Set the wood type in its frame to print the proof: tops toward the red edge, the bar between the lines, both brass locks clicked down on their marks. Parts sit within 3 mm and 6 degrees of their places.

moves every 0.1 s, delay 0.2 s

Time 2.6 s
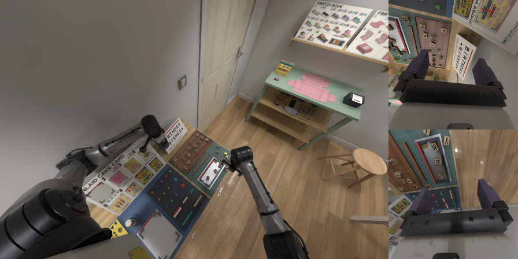C557 R552681301500600500578500438094e568634221 L449669335500600500422500562094e381629291 E537557

hold
L500501498
L501506490498497500500
L503514476495493499500
L505522459491489498500
L506527444488486498500
L505529431485482499500
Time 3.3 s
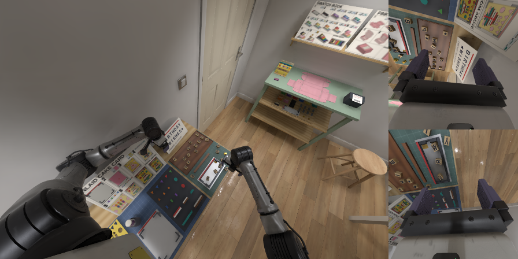C557 R552681301500600500578500438094e568634221 L450671330500600497419502558094e380631288 E537557

L504527421483478500500
L503522416482476502500
L502516415481475503500
L501509418481474505500
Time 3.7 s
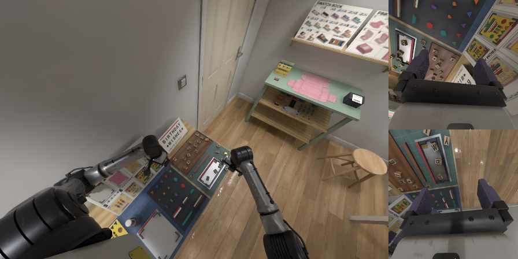C557 R552681301500600500578500438094e568634221 L451683302505597477407513534094e379640270 E537557

L500503425482475506500
L499498437485478506500
L499495450487482505500
L499495464490487505500e498494471
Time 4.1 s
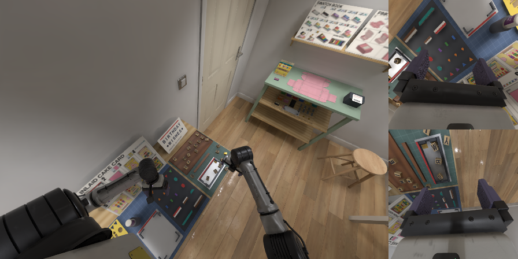C557 R552681301500600500578500438094e568634221 L451687267512589455401510493094e377643243 E537557

L500496478494492503500e498496484
L500498491497497501500
hold
L500500500
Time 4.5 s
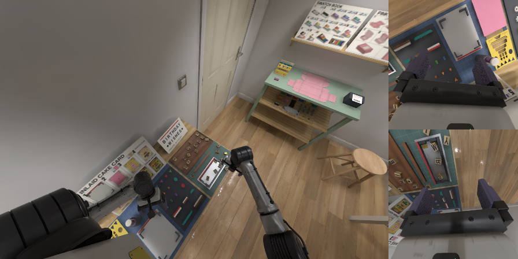C557 R552681301500600500578500438094e568634221 L450686251516582446404500472094e376641229 E537557

hold
R500499500
R500490500
R500478500
R500465500
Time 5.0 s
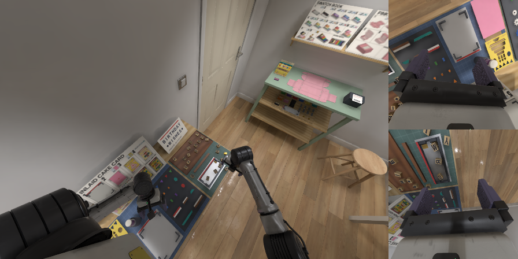C557 R552681301500600500578500438094e568634221 L450685250516582445404500472094e376641229 E537557

R500457500
R501459500
R500466500
R500477500
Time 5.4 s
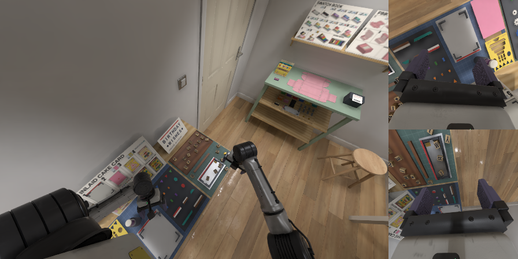C557 R552668301500600500578500438094e571631222 L450685250516582445404500472094e376641229 E537557

R500486501
R500494500
hold
hold
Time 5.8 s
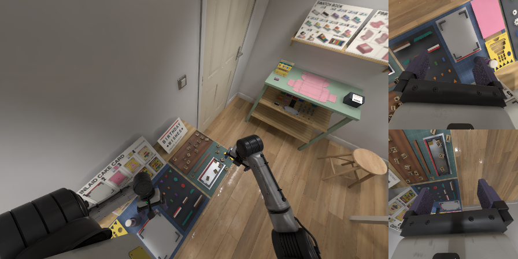C557 R552657301500600500578500438094e573628224 L450685250516582445404500472094e376641229 E537557

R500500500
B502500502
B507500508
B513500515
B519500522
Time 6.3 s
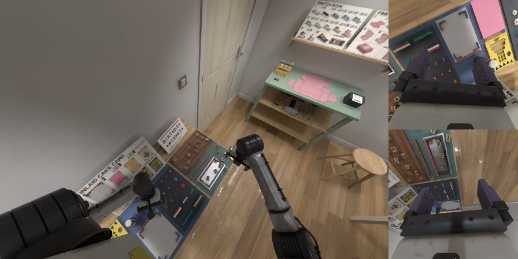C557 R552656301500600500578500438094e573628224 L450685250516582445404500472094e376641229 E537557

B526499528
B532498534
B538498540
B543496546
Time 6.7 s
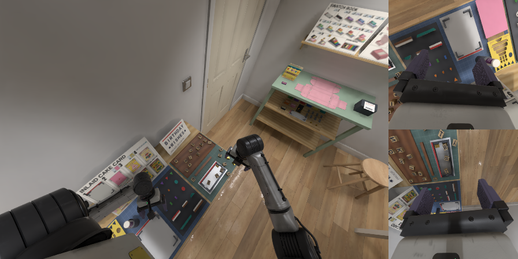C557 R551656308500600500581500442094e577627235 L452685252519582446406500467094e380641228 E537557

L500500501 B547494551
B553492556
B558488560
B561484563
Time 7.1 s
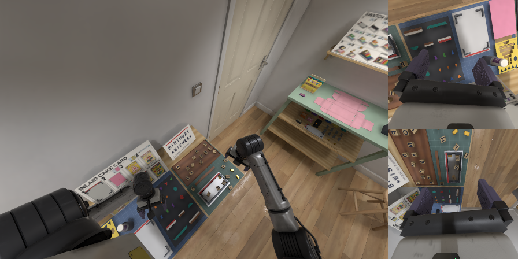C557 R554660308500600500581500442094e580631236 L455689252519582446406500467094e384645227 E537557

B564481566
B566478568
B566473570
B566469571
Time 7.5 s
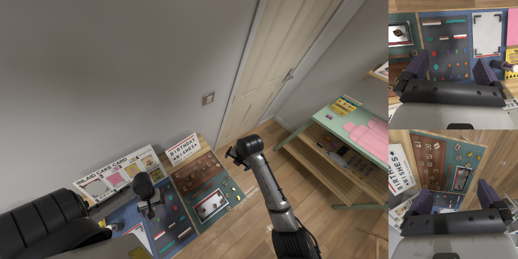C557 R553656307500600500581500441094e577627232 L454685253519582446405500468094e380641229 E537557

B565465572
B563462571
B560459570
B556457569
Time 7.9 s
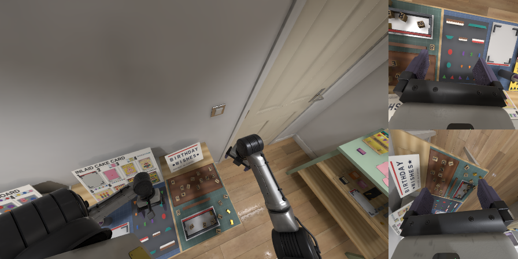C557 R553660311500600500583500444094e583631240 L456689253520582446406500465094e387645225 E537557

B552456567
B547456564
B542457561
B537459557
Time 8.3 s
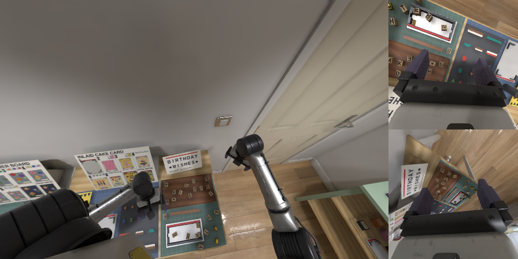C557 R554660308500600500581500441094e578631232 L455689254519582446405500468094e381645230 E537557

B531461552
B526464547
B522468542
B518472536
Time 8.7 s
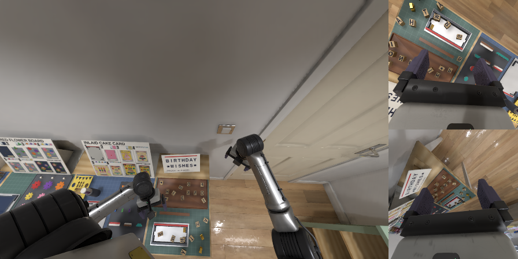C557 R554657305500600500581500441094e578629229 L455686251519582446405500468094e382642226 E537557

B514476530
B510481523
B507487516
B504493510
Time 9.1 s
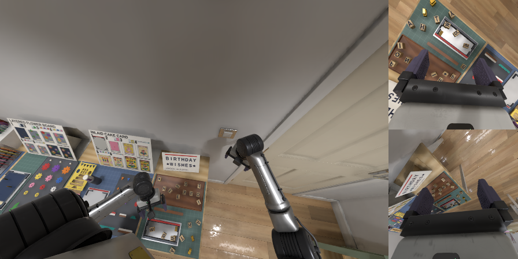C557 R554655308500600500580500440094e578626232 L455684254518582445405500469094e381640231 E537557

hold
hold
hold
hold
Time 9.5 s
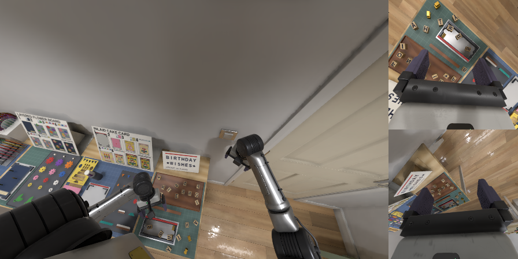C557 R557658306500600500580500439094e579630230 L456687253518582445405500470094e382643231 E537557

hold
E504501
E523505
E554512
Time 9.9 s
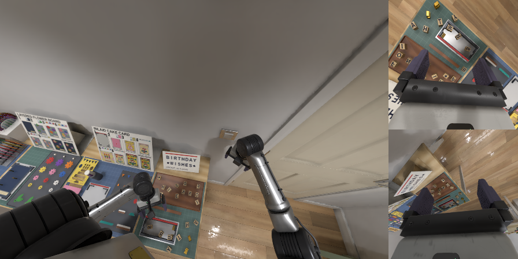C557 R557658306500600500580500439094e579630230 L456687253517582445405500470094e382643231 E537557

E588521
E616527
E629530
E625529
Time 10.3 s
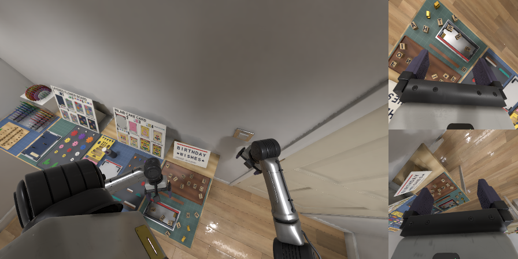C559 R566654298500600500568500426094e575626218 L458683263507582443401500487094e381639254 E551560

E604524
E570516
hold
hold
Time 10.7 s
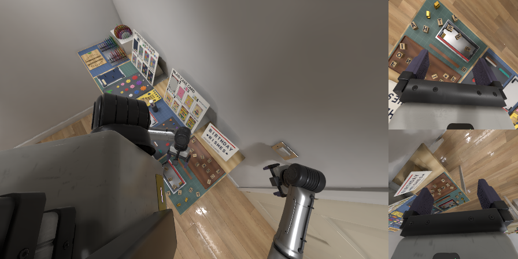C566 R587658257500600500521500402094e555630184 L477687282478582447408500539094e406643312 E580567

hold
hold
hold
hold
L491515499501501499460
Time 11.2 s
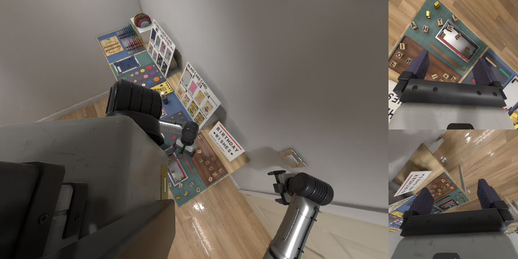C568 R588652247500600500509500400094e547624179 L482681285471582450413500550094e415637325 E585568

L480532499503503498460
L468548498505505497460
L463559498506506496460
L459564497506506496460
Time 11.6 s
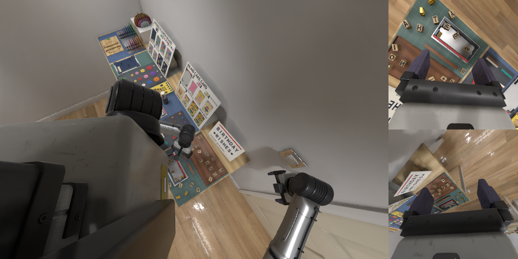C568 R588652247500600500509500400094e547624179 L476690285471584453415500553086e412636324 E585568

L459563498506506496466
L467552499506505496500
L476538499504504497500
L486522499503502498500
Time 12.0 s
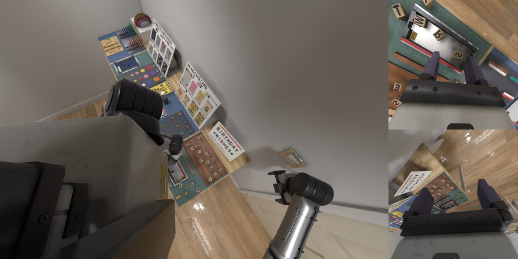C568 R588652247500600500509500400094e547624179 L459717284472589463420500560050e406632320 E585568

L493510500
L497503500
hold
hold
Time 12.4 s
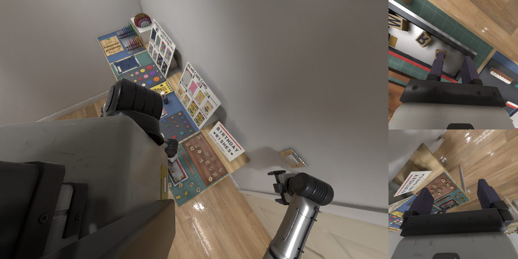C568 R588652247500600500509500400094e547624179 L454726284474591467422500562038e405633317 E585568

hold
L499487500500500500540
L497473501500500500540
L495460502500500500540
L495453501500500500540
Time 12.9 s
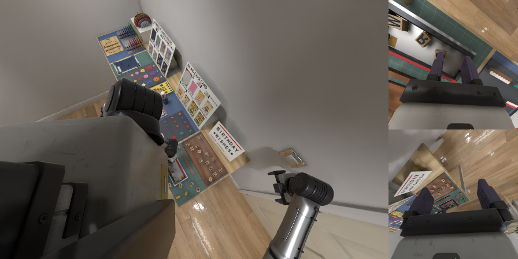C568 R588652247500600500509500400094e547624179 L454724284474591467422500562038e404632318 E585568

L496452501500500500540
L497459500500500500540
L499477501500500500536
hold
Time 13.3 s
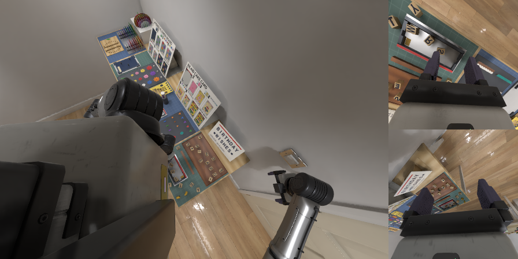C568 R588652247500600500509500400094e547624179 L452705284474591467421500562058e397622322 E585568

L500501500
hold
hold
hold
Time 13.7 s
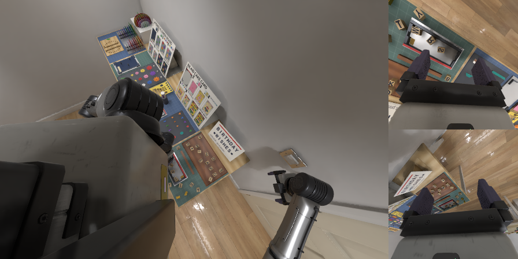C568 R588652247500600500509500400094e547624179 L451700284474591467421500562094e395620323 E585568

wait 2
L500504497500511500460
L500509495500524500460
L502515493500537500460
L503518491500545500500
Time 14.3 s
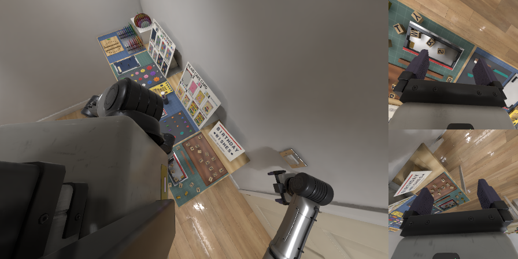C568 R588652247500600500509500400094e547624179 L451701283471591470429500570094e396621324 E585568

L504519491500549501500
L505519491500549501460
L507520492500550500463
L508520491500550500500
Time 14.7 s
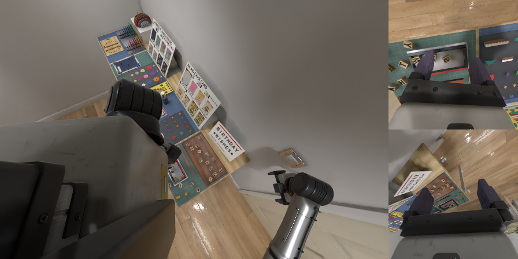C568 R588652247500600500509500400094e547624179 L452709280458591495487500599071e411632329 E585568

L509519491500549500500
L510519490500549500500
L511519489500549501500
L512518488500548501500
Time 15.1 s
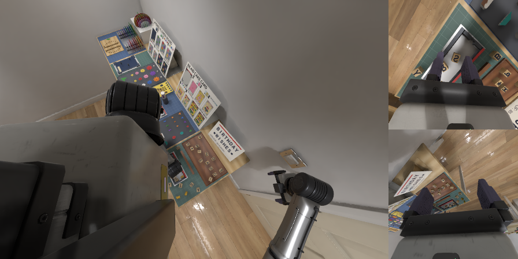C568 R588652247500600500509500400094e547624179 L456717276466591524557500582038e428643328 E585568

L510514490500540500500
L507509493500529500500
L504506495499517500500
L503505497499509500500
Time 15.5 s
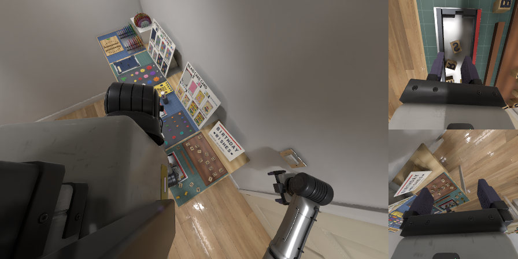C568 R588652247500600500509500400094e547624179 L460724272487590541595500531038e442650325 E585568

L501503499
hold
hold
hold
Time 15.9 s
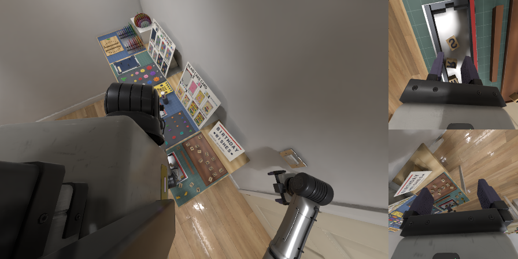C568 R588652247500600500509500400094e547624179 L461726271492591541598500519038e445651324 E585568

L500508499
L499515498500500500482
L500513498
L500506500
hold
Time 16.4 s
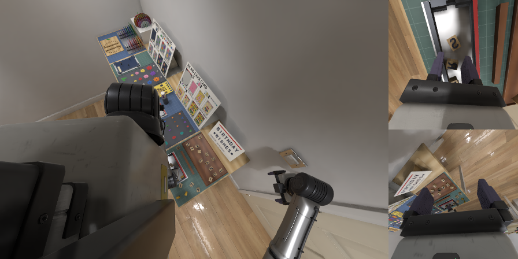C568 R588652247500600500509500400094e547624179 L461729270492591541598500519038e445651322 E585568

hold
hold
L499501500500500500493
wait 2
L499488500500500500504
L501477500500499500500
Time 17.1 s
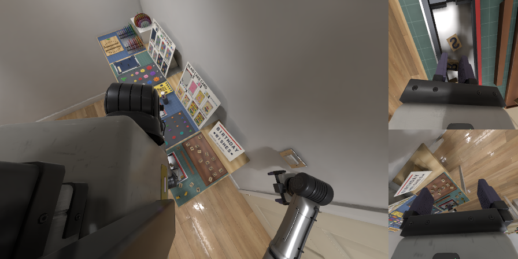C568 R588652247500600500509500400094e547624179 L461730270492591541598500519025e445652321 E585568

L508477500500493500500
L517485500500485500500
L523494499500480501500
L524500499500479501500
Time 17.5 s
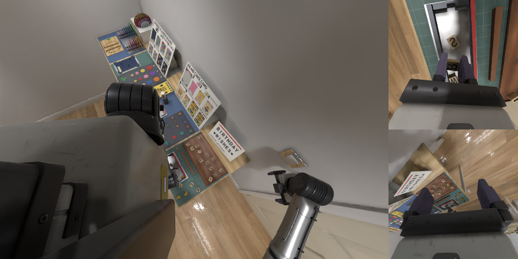C568 R588652247500600500509500400094e547624179 L462723270490591541597500523025e444650324 E585568

L518504499501485500500
L510504500501492499500
L503503500500497500500
hold
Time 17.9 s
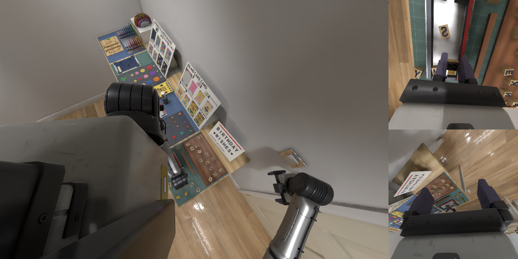C568 R588652247500600500509500400094e547624179 L472722270479591537587500549025e445652321 E585568

hold
hold
hold
L497504505
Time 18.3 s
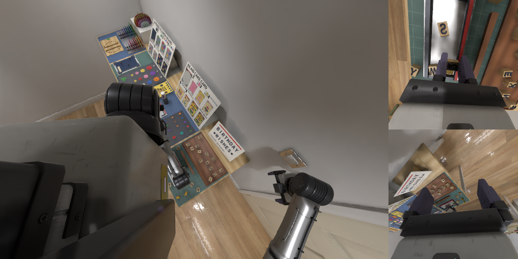C568 R588652247500600500509500400094e547624179 L472723270478591536586501551025e446652320 E585568

L494509510
L495512509500499500500
L498512504
L499511501
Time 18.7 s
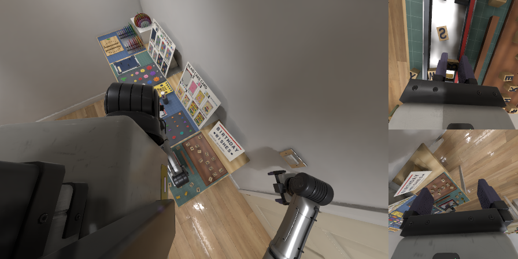C568 R588652247500600500509500400094e547624179 L471726273478590536586500551025e445652321 E585568

L499508501500500499514
L499505501500500499510
hold
L500500500
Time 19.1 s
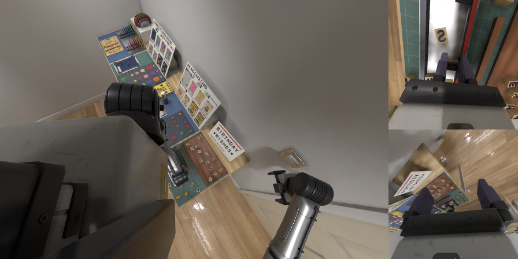C568 R588652247500600500509500400094e547624179 L470730273478591536586500552025e445652321 E585568

hold
hold
hold
hold
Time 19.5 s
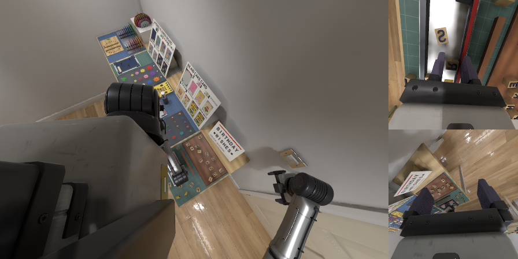C568 R588652247500600500509500400094e547624179 L470730273478591536586500552035e445652321 E585568

L500491500
L499483501500502500504
L496483504500513500500
L493488507500525500500
L490493510500538500500
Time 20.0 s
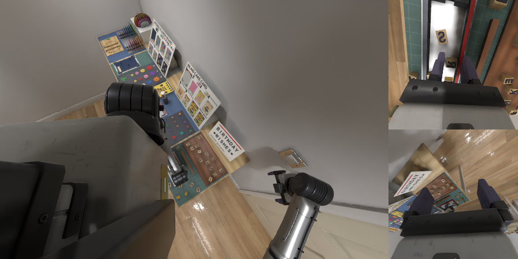C568 R588652247500600500509500400094e547624179 L470725274480591537587500549035e444651322 E585568

L487498512500547500500e515493523
L485500512501550500500
L486500511501549500500
L488502507500541501500
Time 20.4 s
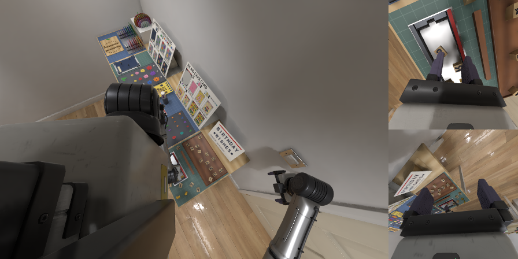C568 R588652247500600500509500400094e547624179 L465723278504591542600500492039e448649331 E585568

L492505505500530501500
L495506503500518500500
L497506502500509500500
hold
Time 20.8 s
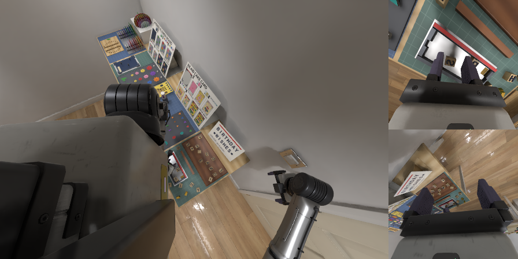C568 R588652247500600500509500400094e547624179 L461724281525591535581500441039e452646338 E585568

L500501499500501500500
hold
L500500500
L500501500
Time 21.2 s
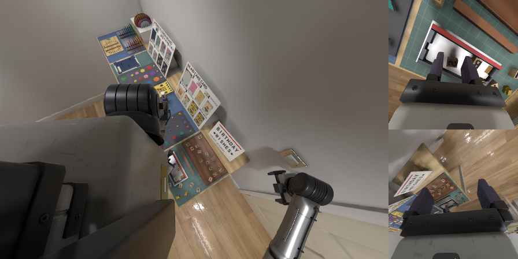C568 R588652247500600500509500400094e547624179 L460726281526591533578500437039e453646338 E585568

L501507500499501500500
L501513500499502500481
L500511500
L500506500
L500502500
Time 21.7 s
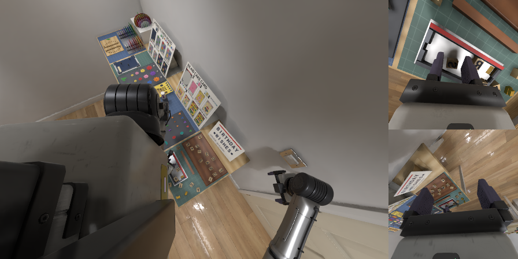C568 R588652247500600500509500400094e547624179 L461728281527591532577500436039e453646337 E585568

hold
hold
hold
hold
